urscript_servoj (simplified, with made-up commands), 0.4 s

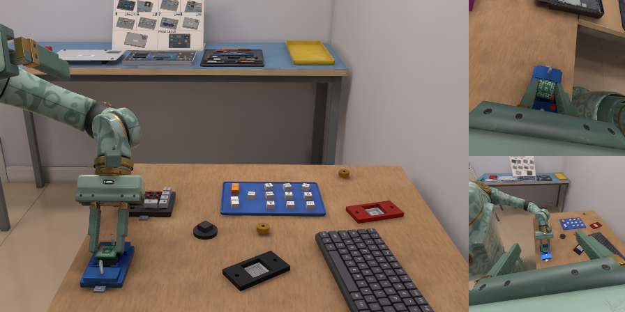R joints 69 57 14 119 -94 120 -61, 400 -266 383, 25 86 -45, 96 -16 23, 110. L joints 76 18 -69 108 -130 81 -39, 449 -96 46, -7 -65 -76, -99 11 0, 34. Torso joints 159. Base. Camera 600 -841 531, 8 91 -40, 100 -9 0
right: servoj([1.2054, 0.9880, 0.2428, 2.0855, -1.6467, 2.0872, -1.0677])
right: rq_move(0)
left: servoj([1.3186, 0.3059, -1.2064, 1.8920, -2.2637, 1.4141, -0.6802])
left: rq_move(176)
set_torso([0.159])
set_base([0.000, 0.000, 0.0000])

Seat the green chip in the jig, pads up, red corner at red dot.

left: servoj([1.2914, 0.3089, -1.2217, 1.8778, -2.2751, 1.3861, -0.6915])
left: rq_move(190)
